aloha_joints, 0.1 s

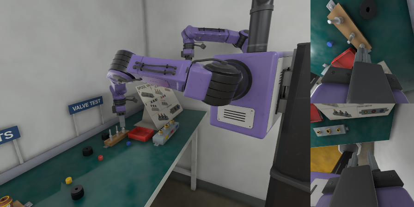R joints 138 43 66 100 -16 -117 67, 460 -181 347, 0 0 -100, 39 -92 0, 31. L joints 106 28 49 68 -40 -78 110, 618 240 69, 0 0 -100, 87 -49 0, 6. Torso joints 711. Base. Camera -122 651 419, 71 -65 -27, -68 -73 -5
[1.848, 0.496, 0.852, 1.180, -0.698, -1.362, 1.926, 0.06, 2.411, 0.751, 1.147, 1.749, -0.284, -2.036, 1.177, 0.33, 0.711, 0.000, 0.000, 0.000]

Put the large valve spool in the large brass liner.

[1.852, 0.496, 0.852, 1.180, -0.695, -1.366, 1.927, 0.00, 2.411, 0.751, 1.147, 1.749, -0.284, -2.036, 1.177, 0.33, 0.711, 0.000, 0.000, 0.000]
